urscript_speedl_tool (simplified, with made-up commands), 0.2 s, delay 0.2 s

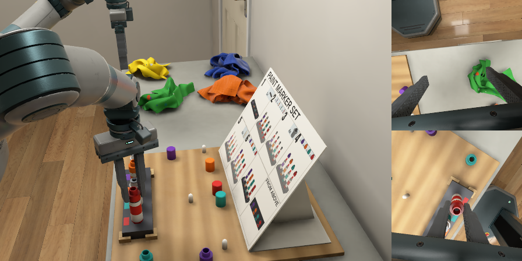R -168 626 796, 0 100 1, -89 0 -46, 29. L -255 502 1347, 0 100 0, -16 0 99, 128. Camera 746, -2 50 86, 100 4 0

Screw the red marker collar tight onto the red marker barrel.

right: speedl(in_tool([0.000, 0.000, 0.000, 0.00, 0.00, 0.00]), a=5)
right: rq_move(168)
left: speedl(in_tool([0.000, 0.000, 0.000, 0.00, 0.00, 0.00]), a=5)
left: rq_move(0)
